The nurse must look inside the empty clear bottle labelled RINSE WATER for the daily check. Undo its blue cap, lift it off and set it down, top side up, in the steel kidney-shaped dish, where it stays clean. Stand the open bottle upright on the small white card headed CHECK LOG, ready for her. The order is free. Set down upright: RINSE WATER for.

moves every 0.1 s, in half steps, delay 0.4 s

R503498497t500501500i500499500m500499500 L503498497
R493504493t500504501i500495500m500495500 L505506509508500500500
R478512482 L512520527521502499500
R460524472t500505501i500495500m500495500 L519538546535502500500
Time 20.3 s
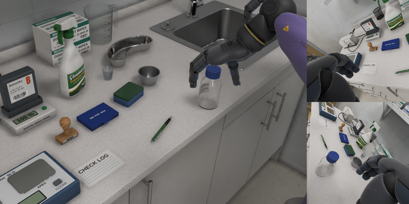C536 R592615524500600500400500496083t517489604i526592607m507592607e685596534 L541612427500600500600500504082t517511604i526408607m507408607e599591363

R447534465500502500500t500508501m500499500 L522552564548504501500
R439538462t500516502i500491501m500496501 L526560574555504500500
R436540459501502501500t500499500i500499500m500499500 L528562576557504499500
R438540457501504501500 L526562574557504499500
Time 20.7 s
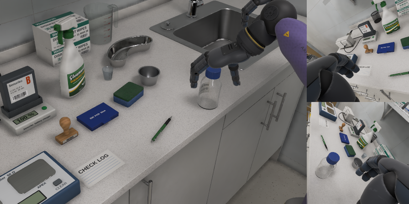C536 R587618521500600500400500496078t517493605i526587607m507587607e679598534 L543617434500599515600499503082t517511604i526408607m507408607e603595364

R439538459t500493499 L528562576557504502500e548530521
R439538459500502500500 L526562577557504502500e530516523
R439538462500504500500 L525562576555504500500e511502529
R444534464 L521556566550502500500e498494535
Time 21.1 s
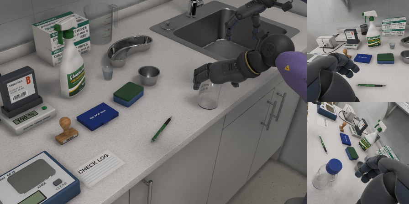C536 R573628512500600500400500499071t517498606i526584607m507584607e665606529 L548631451502585553600498499082t517511604i526408607m507408607e616605367

R457526469 L517544553540502501500e495490544
R475516479 L513526534525502501500e495490538
R492506491 L511508514511502500500
hold
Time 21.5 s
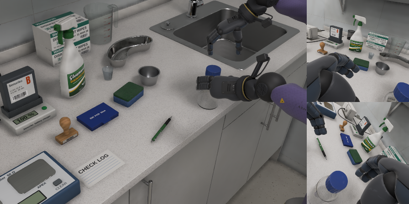C536 R559636504501600500400501501074t517496606i526585607m507585607e653611522 L552644469504557582600499496082t517511604i526408607m507408607e619606374

hold
hold
R501496499 L500496497
hold
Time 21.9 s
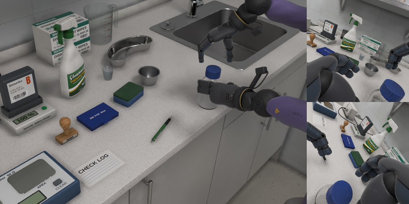C536 R555639502500600500400500501074t517496606i526585607m507585607e649611519 L554648474505547588600500495082t517511604i526408607m507408607e619605379

R504494499
hold
hold
hold
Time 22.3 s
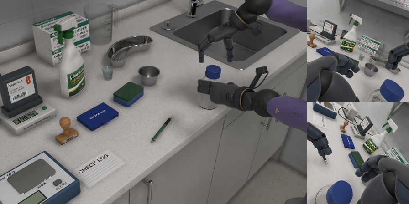C536 R555639501500600500400500501074t517496606i526585607m507585607e649611519 L554648474505547588600500495082t517511604i526408607m507408607e619605378

hold
R503496497
Re496508496 Le500508497
hold
R500496497e493514501 Le499516493
Re491516503 Le497518491
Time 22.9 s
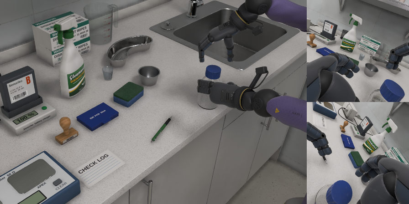C536 R555638502500600500400500501074t517496606i526585607m507585607e650611519 L554648474505547588600500495082t517511604i526408607m507408607e619605378

R503496497500502500500e491520503 Le499522490
Re493520504 L501494499e497522491
Re490524504 Le496526490
Re487526504 Le495528489
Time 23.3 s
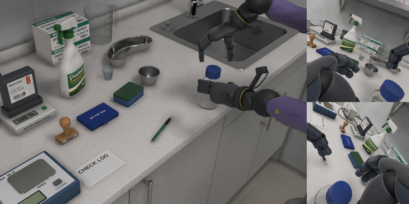C536 R555638501500600500400500501074t517496606i526585607m507585607e649614519 L554648474505547588600500495082t517511604i526408607m507408607e619608377

Re486528505 Le495530489
R501496499e484530507 Le495532489
Re483532505 Le495534489
Re480532505 Le493534490
